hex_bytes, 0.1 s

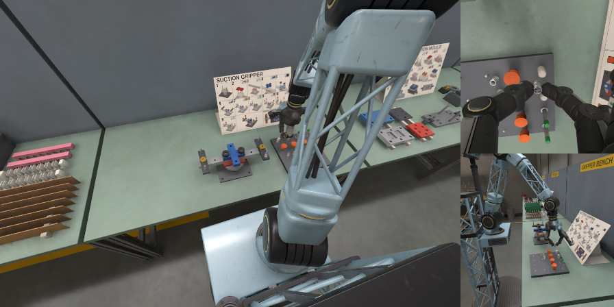R 261 648 603, 0 100 6, -12 -6 99, 8, tips 0 -16 175, 30 107 170, 0 15 178, -30 106 171. Base. Head -17 54. Camera 755, 0 81 59, 100 0 0

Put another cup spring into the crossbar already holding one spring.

8C97A076A8097FA952FFF8008008008007EE80A8008008008007EF809800800800800800
